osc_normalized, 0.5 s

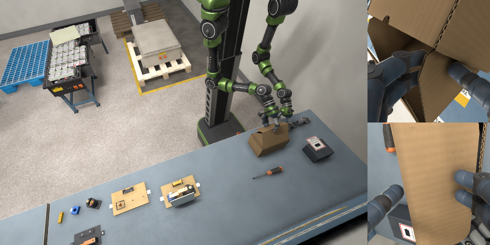R 550 -46 207, 42 -3 -91, -91 4 -42, 54, tips 0 -36 146, 12 34 147, -12 36 147. L 535 58 133, 51 -82 -28, 74 58 -35, 20, tips 0 30 144, 12 -8 146, -12 -7 146. Base. Camera 957 -722 1196, -56 17 -82, 38 92 -7

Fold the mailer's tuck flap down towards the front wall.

[0.017, -0.002, -0.040, 0.000, 0.000, 0.000, 0.16, 0.000, 0.000, 0.000, 0.000, 0.000, 0.000, 0.000, 0.000, 0.000, -0.215, 0.202, 0.050, 0.000, 0.000, 0.000, 0.53, 0.000, -0.013, 0.006, 0.000, -0.073, 0.006, 0.000, -0.079, 0.006, 0.000, 0.000, 0.000]
